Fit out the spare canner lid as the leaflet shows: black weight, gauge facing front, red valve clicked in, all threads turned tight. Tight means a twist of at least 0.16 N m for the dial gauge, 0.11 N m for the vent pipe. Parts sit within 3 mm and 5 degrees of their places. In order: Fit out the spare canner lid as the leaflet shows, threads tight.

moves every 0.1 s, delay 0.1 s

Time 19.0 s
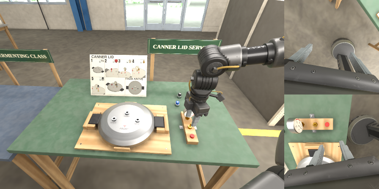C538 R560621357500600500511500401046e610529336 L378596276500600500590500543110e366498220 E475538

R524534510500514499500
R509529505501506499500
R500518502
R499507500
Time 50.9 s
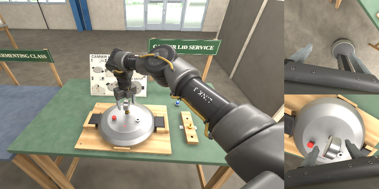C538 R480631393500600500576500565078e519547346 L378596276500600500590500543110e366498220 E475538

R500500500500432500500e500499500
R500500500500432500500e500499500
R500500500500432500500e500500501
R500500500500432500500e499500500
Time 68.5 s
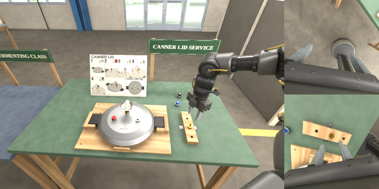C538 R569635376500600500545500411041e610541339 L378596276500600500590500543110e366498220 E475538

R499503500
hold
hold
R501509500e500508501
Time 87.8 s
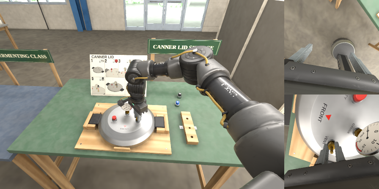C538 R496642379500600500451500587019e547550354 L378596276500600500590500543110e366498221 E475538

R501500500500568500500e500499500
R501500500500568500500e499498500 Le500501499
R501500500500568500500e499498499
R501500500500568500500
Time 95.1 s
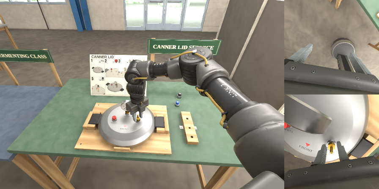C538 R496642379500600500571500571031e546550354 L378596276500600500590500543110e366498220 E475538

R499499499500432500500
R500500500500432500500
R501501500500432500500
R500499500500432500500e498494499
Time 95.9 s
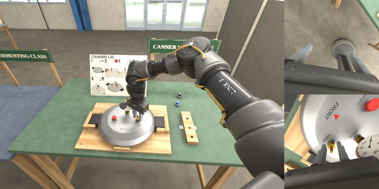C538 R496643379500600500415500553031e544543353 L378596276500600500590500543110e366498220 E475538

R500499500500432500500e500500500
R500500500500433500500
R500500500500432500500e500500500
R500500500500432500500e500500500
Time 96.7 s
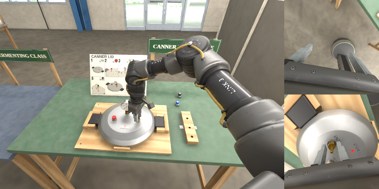C538 R496642379500600500467500406031e543543353 L378596276500600500590500543110e366498220 E475538

R501501500500433500500
R500500500500440500500e500500500
R500500500500450500469
R500500500500470500500
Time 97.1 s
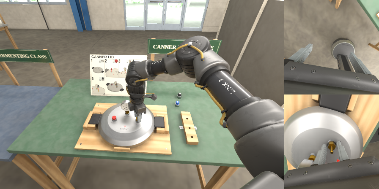C538 R496642379500600500548500412031e543542353 L378596276500600500590500543110e366498220 E475538

R500499500500487500500
hold
R500499500500504500500
R500500500500525500500
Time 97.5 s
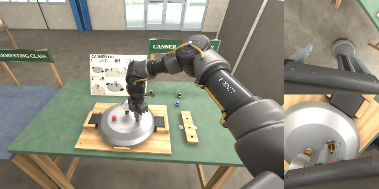C538 R496642379500600500563500422019e543542353 L378595276500600500590500543110e366498220 E475538

R500500500500549500500
R500500500500564500500
R500500500500567500500
R500500500500568500500
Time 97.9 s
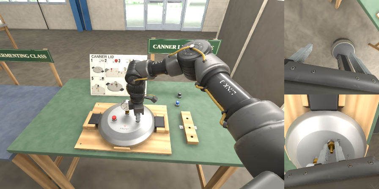C538 R496642379500600500506500400019e545545354 L378595276500600500590500543110e366498220 E475538

R500500500500568500500
R500500500500568500500e503509501
R500500500500568500500e500500500
R500500500500568500500
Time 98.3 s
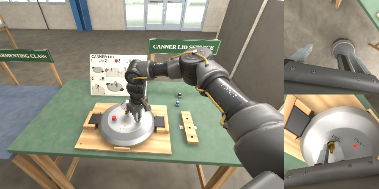C538 R496643379500600500426500433019e547551354 L378596276500600500590500543110e366498220 E475538

R500500500500568500500e500499499
R500500501500569500500e500499500
R500500501500568500500e501498501
R500500501500568500500e500499500
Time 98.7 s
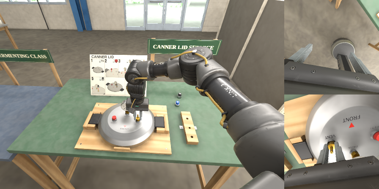C537 R496643379500600500401500516019e546551354 L378596276500600500590500543110e366498221 E475538

R500500501500568500500
R500500500500569500500e501500500
R500500500500567500500e500498500
R501500500500565500500e500496500
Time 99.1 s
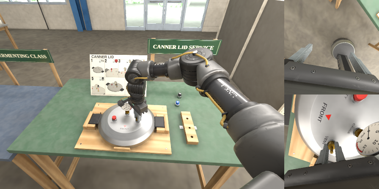C538 R496642379500600500461500592019e547550354 L378595276500600500590500543110e366498220 E475538

R501500500500561500500e499499500 Le500499500
R501500500500554500500
R501499500500546500500e501501500
R501499500500535500500
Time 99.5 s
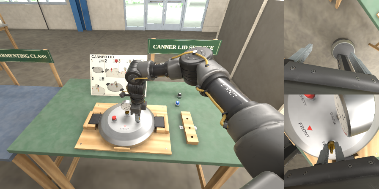C538 R496643379500600500526500597019e547551355 L378596276500600500590500543110e366498221 E475538

R501499500500526500500e498493499
R501499500500515500500
hold
hold
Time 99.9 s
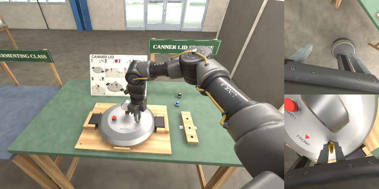C538 R496643379500600500554500584019e547550354 L378596276500600500590500543110e366498221 E475538

hold
hold
hold
R501499500500508500500
R501499500500515500500
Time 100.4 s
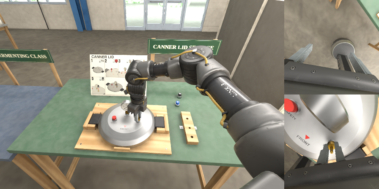C538 R496643379500600500554500584019e547550354 L378596276500600500590500543110e366498220 E475538

R501499500500514500500
hold
hold
hold
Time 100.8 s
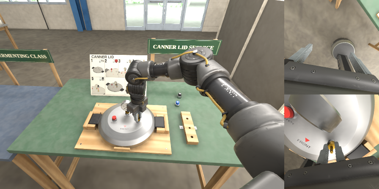C538 R496643379500600500564500577019e547551354 L378596276500600500590500543110e366498220 E475538

R500499500500502500517
hold
hold
hold
hold
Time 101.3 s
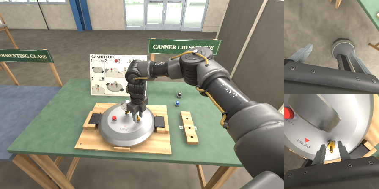C538 R496643379500600500565500576036e547551354 L378596276500600500590500543110e366498220 E475538

hold
R500494500
R500482500e500484499
R500464500e502469498
R500447500e501455495
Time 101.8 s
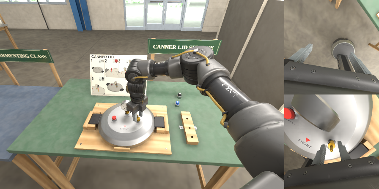C538 R496640379500600500566500576036e547549354 L378596276500600500590500543110e366498220 E475538

R500440499e501450492
R500441499e500453490
R500449499e499458489
R501460500e497468491
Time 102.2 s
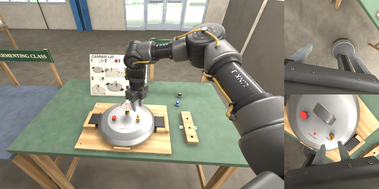C537 R496619379500600501566500576036e548531352 L378596276500600500590500543110e366498221 E475538

R501475500
R500488500
hold
hold
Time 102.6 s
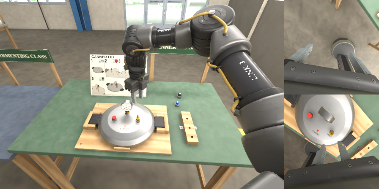C537 R496608379500600500566500576036e548523349 L378596276500600500590500543110e366498221 E475538

hold
R500500500
B506500496
B518500490
B531500482
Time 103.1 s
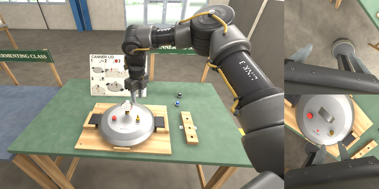C537 R496608379500600500565500576036e548523350 L378596276500600500590500543110e366498221 E475538

B543499476
R500504506 B552499469
L500501504 B561498465
B565498463
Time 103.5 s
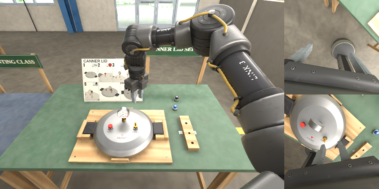C538 R496608379500600500566500576036e549523352 L378596276500600500590500543110e365498225 E475538

B568497461
B566498462
B563498464
B558498468
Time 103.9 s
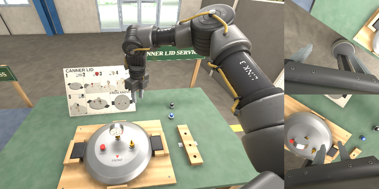C538 R496608379500600500566500576036e548523349 L378596276500600500590500543110e366498220 E475538

B550498471
B539499479
R501498497 B527499486
L501498496 B514500493
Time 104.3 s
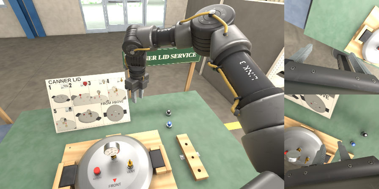C538 R496609379500600500566500576036e548523348 L378596276500600500590500543110e367498220 E475538

hold
R500497496 L501498495
hold
hold
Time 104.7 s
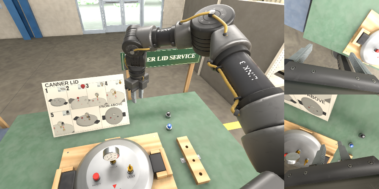C537 R496608379500600500565500576036e548523349 L378596276500600500590500543110e366498221 E475538

hold
R508507505500500500524
R518512508
R532522514
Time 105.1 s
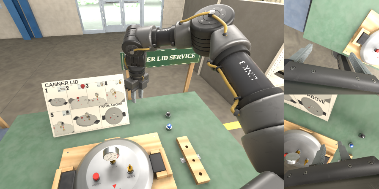C538 R497609380500600500565500576040e548523349 L378596276500600500590500543110e366498220 E475538

R541528520
R549535525
R552537527e528521506
R553539527e527524505
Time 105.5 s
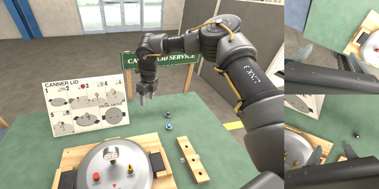C537 R510619387500600500565500576060e558530352 L378596276500600500590500543110e366498220 E475538

R553538526500500500500e525530505
R551538525e524535504
R549539524e520537503
R540540520
